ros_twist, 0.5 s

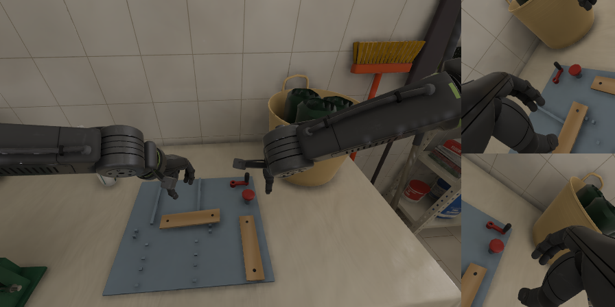R 484 -128 282, 0 0 -100, 97 -26 0, 41, tips 13 13 104, 20 66 105, 5 66 105, -8 34 56, -18 33 50. L 482 87 282, -1 -2 -100, -88 48 0, 40, tips 13 -13 104, 20 -65 105, 5 -66 105, -9 -34 56, -18 -33 50. Base. Camera 139 -7 662, 77 -6 -63, -7 -100 0

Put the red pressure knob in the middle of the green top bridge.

right_twist: {linear: {x: 0.099, y: 0.013, z: -0.083}, angular: {x: 0.00, y: 0.00, z: 0.39}}
right_gripper: {position: 0.060}
right_thumb: {thumb_x: 0.000, thumb_y: -0.020, thumb_z: 0.000}
right_index: {index_x: 0.001, index_y: 0.019, index_z: 0.000}
right_middle: {middle_x: 0.000, middle_y: 0.017, middle_z: 0.000}
right_ring: {ring_x: 0.000, ring_y: 0.000, ring_z: 0.000}
right_little: {little_x: 0.000, little_y: 0.000, little_z: 0.000}
left_twist: {linear: {x: 0.057, y: 0.012, z: -0.105}, angular: {x: -0.05, y: 0.01, z: 0.34}}
left_gripper: {position: 0.063}
left_thumb: {thumb_x: 0.000, thumb_y: 0.024, thumb_z: 0.000}
left_index: {index_x: 0.000, index_y: -0.024, index_z: 0.000}
left_middle: {middle_x: -0.001, middle_y: -0.020, middle_z: 0.000}
left_ring: {ring_x: 0.000, ring_y: 0.000, ring_z: 0.000}
left_little: {little_x: 0.000, little_y: 0.000, little_z: 0.000}
cmd_vel: {linear: {x: 0.000, y: 0.000}, angular: {z: 0.000}}
